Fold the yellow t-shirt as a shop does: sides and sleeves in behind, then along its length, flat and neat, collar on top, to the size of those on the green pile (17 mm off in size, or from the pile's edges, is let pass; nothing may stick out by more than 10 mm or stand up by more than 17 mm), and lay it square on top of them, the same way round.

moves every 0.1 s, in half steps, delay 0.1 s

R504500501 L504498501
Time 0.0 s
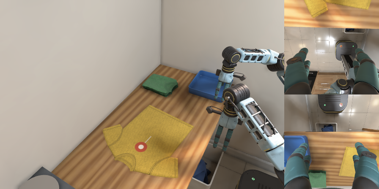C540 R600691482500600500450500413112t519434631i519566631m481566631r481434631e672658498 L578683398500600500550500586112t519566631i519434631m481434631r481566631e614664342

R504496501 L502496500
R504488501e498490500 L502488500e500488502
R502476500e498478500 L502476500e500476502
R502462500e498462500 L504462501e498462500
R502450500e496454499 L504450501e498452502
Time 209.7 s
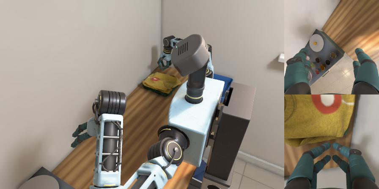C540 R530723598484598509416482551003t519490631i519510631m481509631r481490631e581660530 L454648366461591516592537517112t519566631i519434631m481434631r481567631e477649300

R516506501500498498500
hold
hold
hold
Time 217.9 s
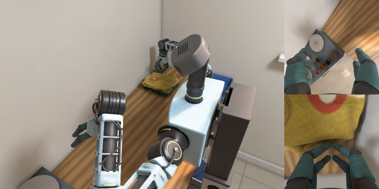C540 R526730599493600505413491548003t518490631i519509631m481509631r481490631e570663532 L454648366461591516591537517112t519566631i519434631m481434631r481567631e477649300

R512472502500488498500
R511470496500480498500t500494500i500506500m500507500r500494500
R510468492502474498500t500482500i500518500m500519500r500482500
R508468487502470498500t500471500i500529500m500530500r500471500
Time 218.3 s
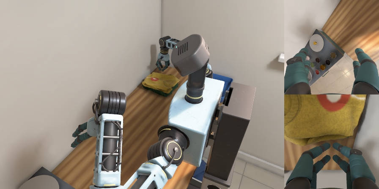C540 R527726599493600504409492541008t518487631i519512631m481512631r481488631e570662532 L454648366461591516591537517112t519566631i519434631m481434631r481567631e477649300

R509466483501468496500t500472500i500529500m500529500r500471500
R510464479501468496500m500520499
R510462477501468496500
R512462478500468498500t500497500
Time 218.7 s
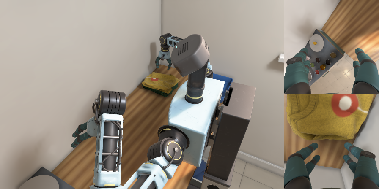C540 R529720597494600504403493523067t518458631i519541631m481541632r481459631e574660531 L454648366461591516592537517112t519566631i519434631m481434631r481567631e477649300

R513464476500466498500
R511464474500466498500
R511468474501466496500i500501500
R511472474501466496500
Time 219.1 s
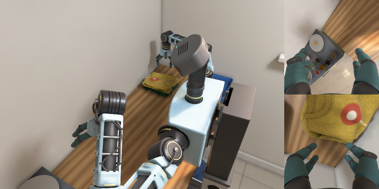C540 R531714593495600504400495504071t518456631i519543631m481544631r481456631e580659531 L454648366461591516592537517112t519566631i519434631m481434631r481567631e477649300

R509474475500466498500
R509476475500464498500
R509478475498464498500
R509480473498464498500
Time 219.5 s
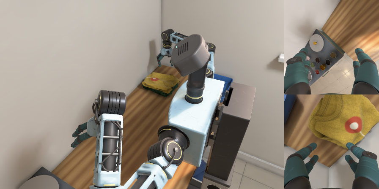C540 R532710589496600503402496483071t518456631i519544631m481544631r481456631e584658530 L454648366461591516592537517112t519566631i519434631m481434631r481567631e477649300

R509480473498464498500
R509482471500464498500
R509482471500464498500
R507482471500466498500
